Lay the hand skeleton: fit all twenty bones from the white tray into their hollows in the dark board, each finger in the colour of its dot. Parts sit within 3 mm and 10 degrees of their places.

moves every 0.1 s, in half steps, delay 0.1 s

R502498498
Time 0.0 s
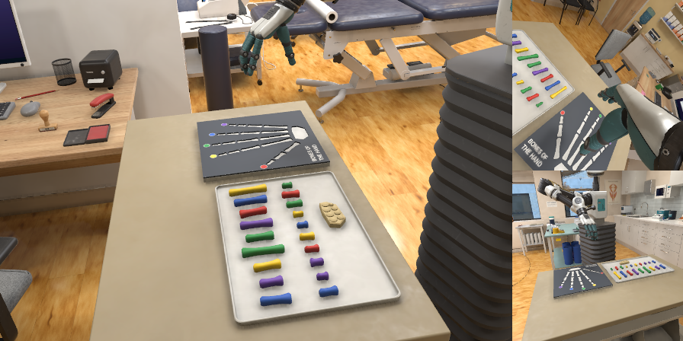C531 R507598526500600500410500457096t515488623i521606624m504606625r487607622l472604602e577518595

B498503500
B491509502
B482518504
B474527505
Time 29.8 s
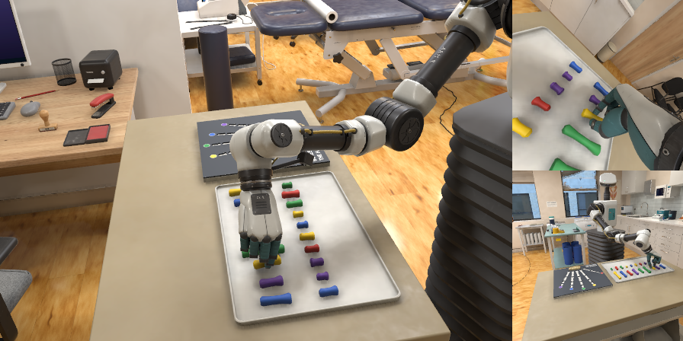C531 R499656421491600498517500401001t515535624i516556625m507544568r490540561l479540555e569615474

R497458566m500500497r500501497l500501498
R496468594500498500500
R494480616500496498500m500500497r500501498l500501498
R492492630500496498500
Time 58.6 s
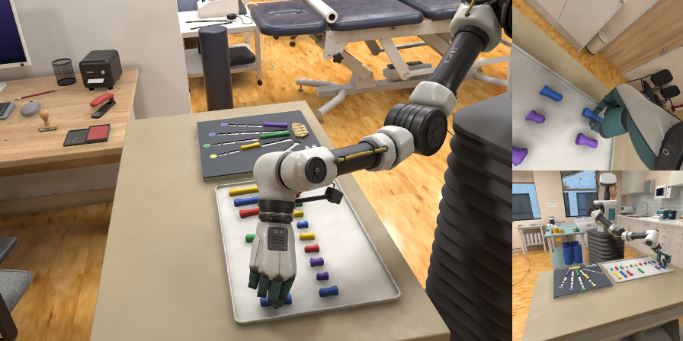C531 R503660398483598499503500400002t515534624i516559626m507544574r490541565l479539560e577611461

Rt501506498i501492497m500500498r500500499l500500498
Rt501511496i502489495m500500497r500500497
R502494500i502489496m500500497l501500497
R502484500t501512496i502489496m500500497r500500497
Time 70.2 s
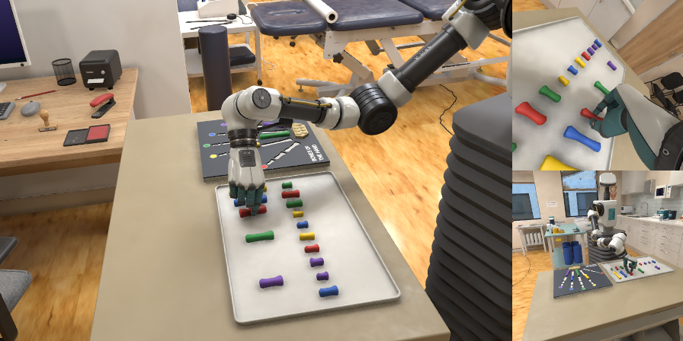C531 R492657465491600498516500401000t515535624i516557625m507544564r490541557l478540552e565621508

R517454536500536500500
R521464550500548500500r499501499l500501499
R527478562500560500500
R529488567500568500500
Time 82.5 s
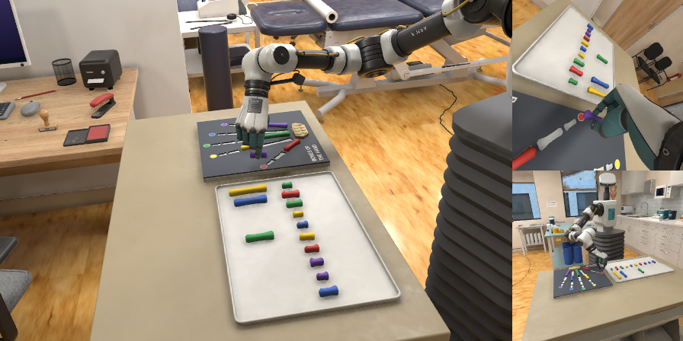C531 R496649515492600501486500401001t515534624i516556626m507545563r490543556l478542551e577605561

R496496638500510500500
R494496638500510500500
R494496640502508500500
R496498634502508500500
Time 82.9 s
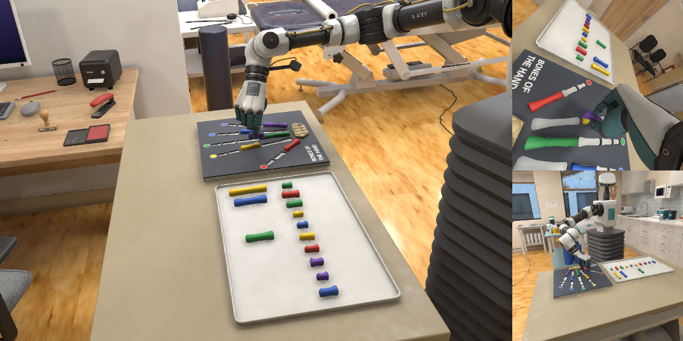C531 R495649542492600501480500402001t515534624i516556626m507545563r490543556l478542551e579588573

R498500622502508500500
R500506602500508500500
R501514574t502512497
R503522542
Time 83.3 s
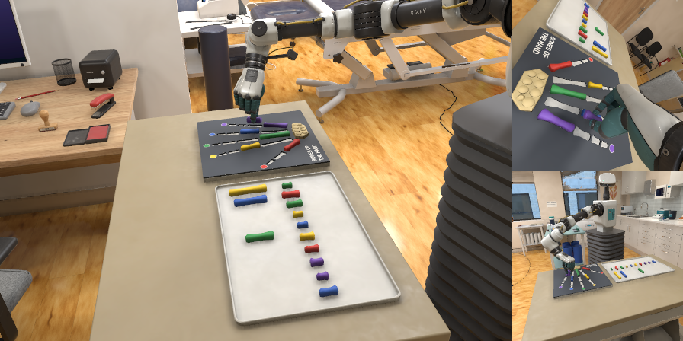C531 R493650567492600502475500403001t515534624i516556626m507545563r490543556l478542551e576586572

R504524514502502498500
R506516500
R506506496
hold
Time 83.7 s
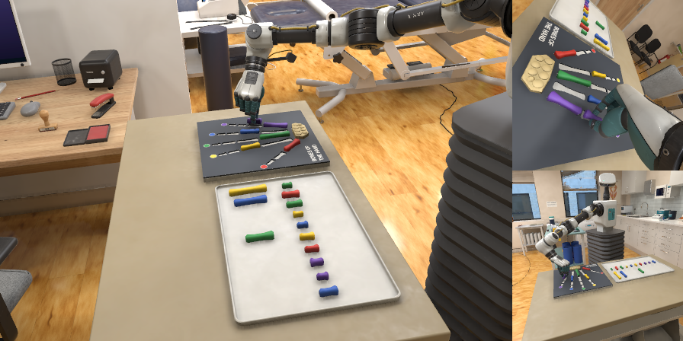C531 R493655572493600502473500404001t516534625i516556626m507545563r490543556l478542551e573591567

hold
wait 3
R506494496
hold
hold
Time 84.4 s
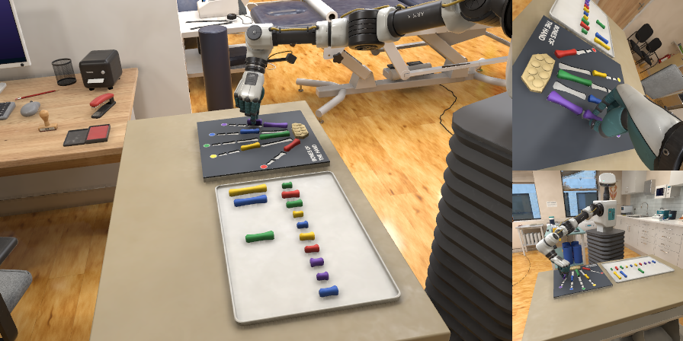C531 R493655572493600502473500404001t516534625i516556626m507545563r490543556l478542551e573591567

hold
R506498498500498500500
R506502496
R504504496
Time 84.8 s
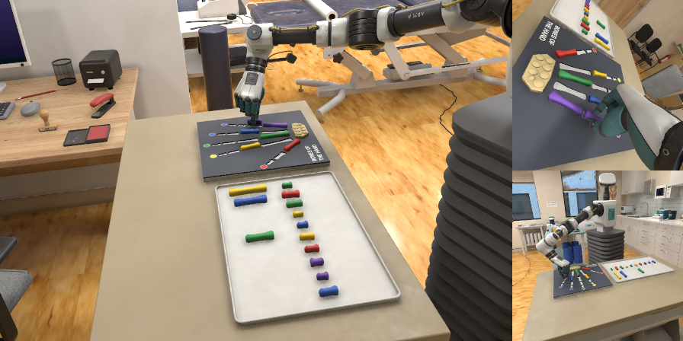C531 R493655572493600502474500404001t516534625i516556626m507545563r490543556l478542551e573591567

R504504496
hold
R506498496
hold
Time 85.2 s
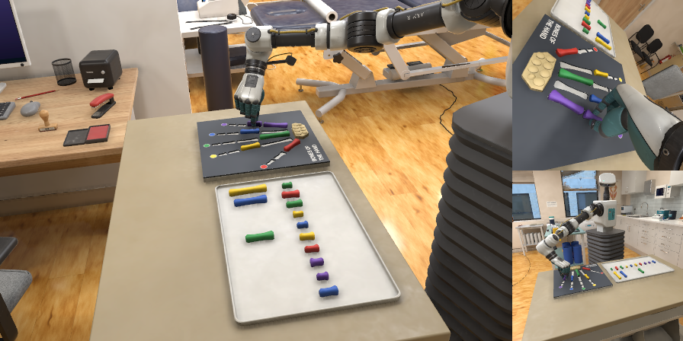C531 R493656572493600502474500403001t516534625i516556626m507545563r490543556l478542551e572592565

hold
Rt502509497i501492497
Rt500503499i500497499
Rt500499500i500501500
Rt500497500i500503500
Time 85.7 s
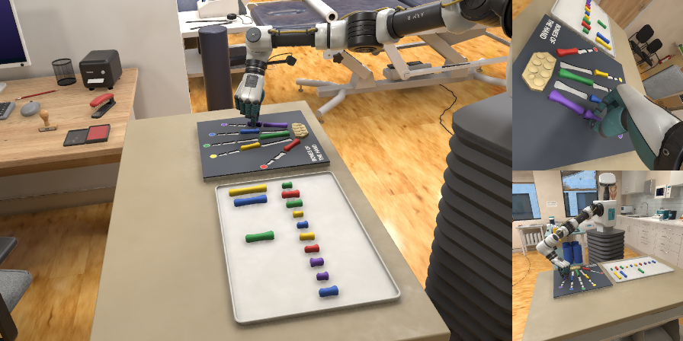C531 R493656572493600502474500403002t516533625i516556626m507545563r490543556l478542551e572592565

Rt500495500i500505500
Rt500493500i499510500m500498503r500498504l501498503
Rt500497500i499508500m500499507l500499503
Rm500499507r500498507l501498505
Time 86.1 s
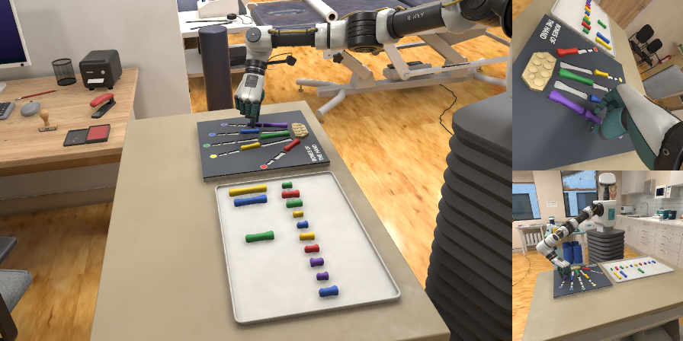C531 R493656572493600502474500403011t516527625i516564626m507543565r490542558l478541553e572592565

R506494498i499501500m500500503r500500504l500499503
R506484498i500499500m500500502r500500504
R504472496m500500502l500500502
R504464480500498500500t499501500i500499500r500500502
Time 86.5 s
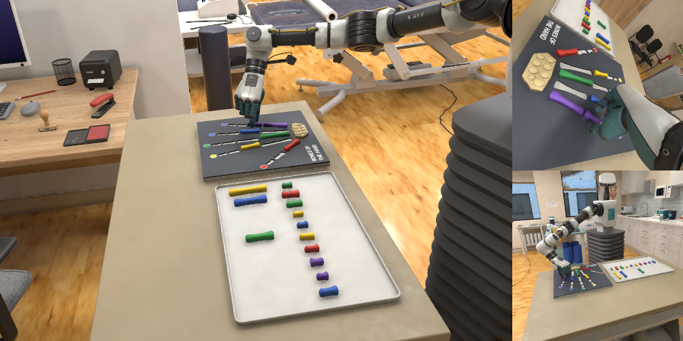C531 R493655572493600502474500403012t516527625i515566626m507543570r490541563l478540556e572591566

R503466456500494500500m500500502r500500502
R503474426500490500500m500500502l501500502
R500482400500488498500m500500502r500499501
R498490378498484496500
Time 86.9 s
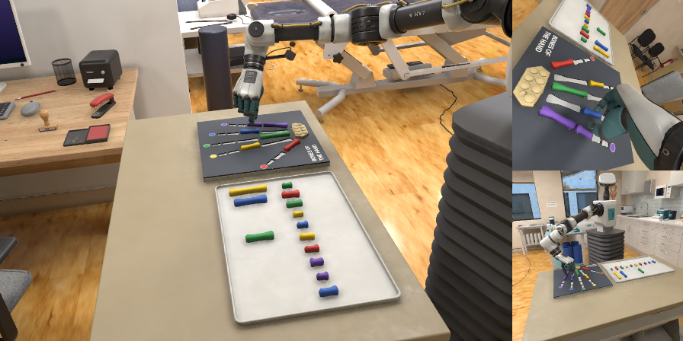C531 R493650563493600502478500402011t515528625i515566626m507543573r490541566l479539559e575589569

R496494366498482496500m499501501
R494496358498482498500
R495496356500482498500
R496496358500482496500
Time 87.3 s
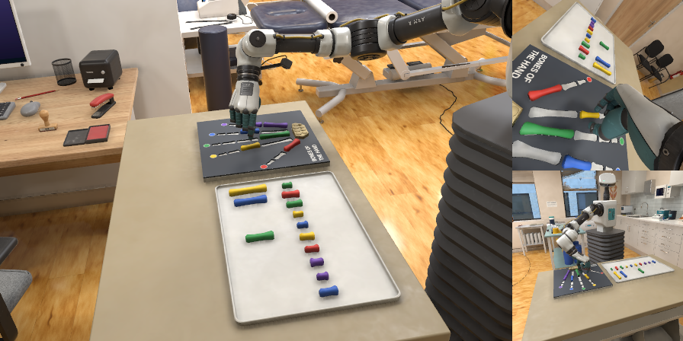C531 R492650538495600501490500401011t515528625i515566626m506544574r490540566l479540559e573597564

R496498358500482496500
R494498358500482496500
R496498360500482496500
R496498368500484496500
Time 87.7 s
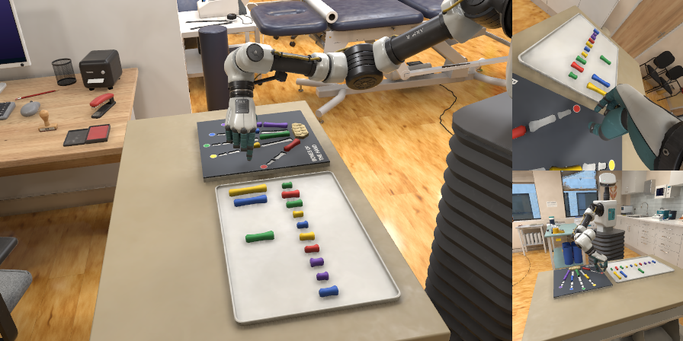C531 R490650511498600500502500400011t515528625i515566626m506544574r490540566l479540559e567609546

R496504384500486498500
R498514412500488500500
R501522438500492500500
R501526468
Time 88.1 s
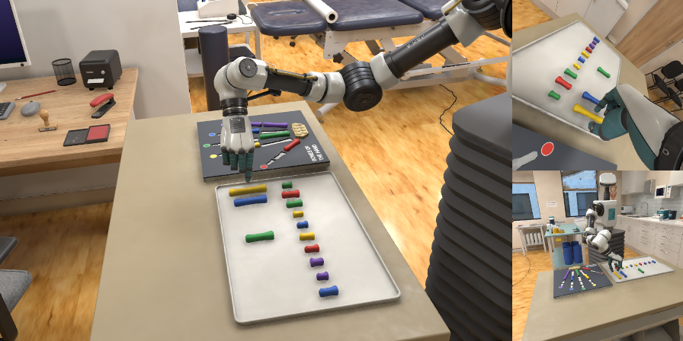C531 R489652490500600500511500401011t515528625i515566626m506544574r490540566l479540559e561614526

R502526488
R502522500
R504516500
R502508500
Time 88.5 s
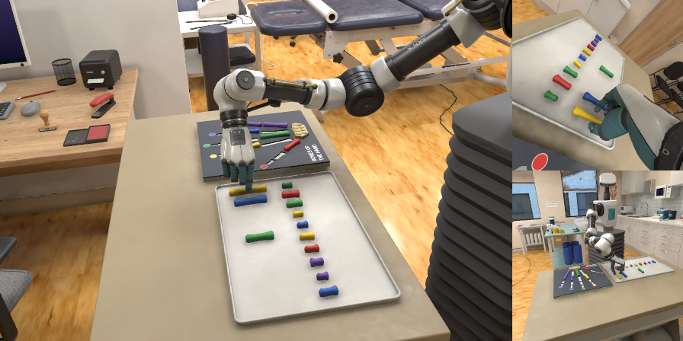C531 R489657487500600500512500401011t515528625i515566626m506544574r490540566l479540559e561615521

hold
hold
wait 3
R502496502
hold
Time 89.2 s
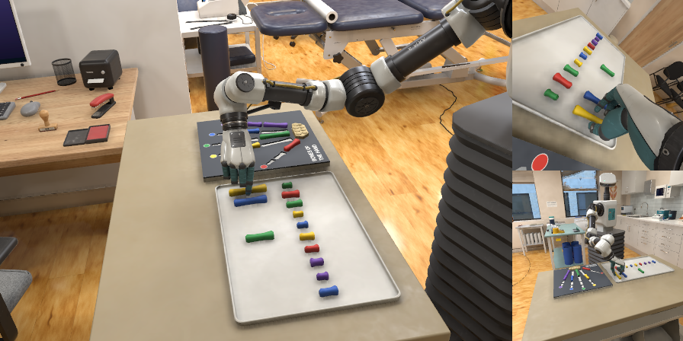C531 R489658487500600500512500401011t515528625i515566626m506544574r490540566l479540559e561615521

hold
hold
R504498498500498500500t500506500i500494500
R502502498
Rt500506500i500494500
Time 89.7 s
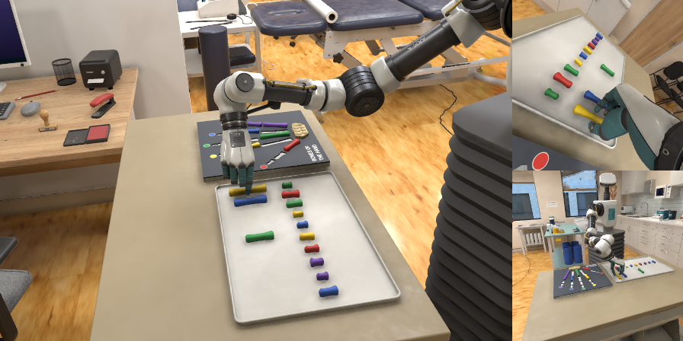C531 R489658488500600500512500401010t515530625i515565626m506544574r490540566l479540559e561615521

Rt500505500i501494500
Rt500505500i501494500
R504496500t500502499i500497499
Rt501506497i501493497m500500499r500500499l500500499
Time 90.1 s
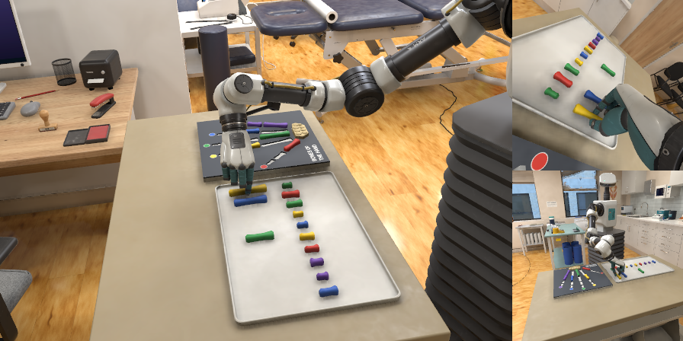C531 R489659487500600500512500401001t515535625i516559627m506544574r490540566l479540559e561615520

Rt501511496i502489496m501500497r500500497l500500497
Rt501513496i502489496
R502492500i502489496m500500497r500500497l501500497
R502484500m500500497r500500497
